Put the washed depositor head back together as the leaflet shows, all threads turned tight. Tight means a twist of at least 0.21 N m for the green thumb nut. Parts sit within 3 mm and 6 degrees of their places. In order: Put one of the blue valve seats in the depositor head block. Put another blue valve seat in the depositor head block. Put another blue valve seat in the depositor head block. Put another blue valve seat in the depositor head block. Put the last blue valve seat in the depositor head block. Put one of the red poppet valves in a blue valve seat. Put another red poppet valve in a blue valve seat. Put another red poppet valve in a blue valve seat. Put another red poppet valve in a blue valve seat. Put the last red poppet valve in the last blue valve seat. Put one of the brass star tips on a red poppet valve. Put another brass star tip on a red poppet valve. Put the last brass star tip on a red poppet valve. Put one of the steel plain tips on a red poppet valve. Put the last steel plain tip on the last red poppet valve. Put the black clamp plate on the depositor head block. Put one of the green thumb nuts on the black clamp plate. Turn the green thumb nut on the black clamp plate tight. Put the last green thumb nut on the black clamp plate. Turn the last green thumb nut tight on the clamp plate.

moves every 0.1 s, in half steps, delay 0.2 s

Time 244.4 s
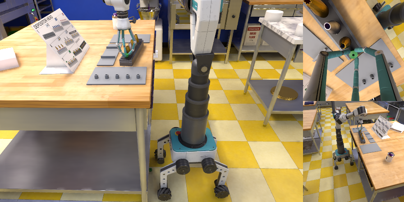C534 R461616546501600500528499404026t500481699i518500698m490519699e489504621

R502424498t500493501i507509501m491499501e527480516
R502422498t500495501i506510501m491497501e526480514
R504442497i503507501m494497501e520486511
R504464497t500499500m497498500e511494508
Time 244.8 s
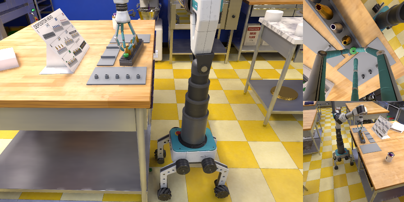C534 R461606546500600499528499404034t500476699i521506699m483518699e492500623

Rt500499500i500502500m498499500e505500505
Rm499499500
hold
hold
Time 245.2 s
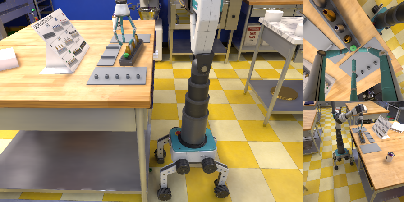C534 R461598546501600500528499404041t500473699i524513699m477515699e494498624

hold
hold
R504500499
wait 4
B497497500
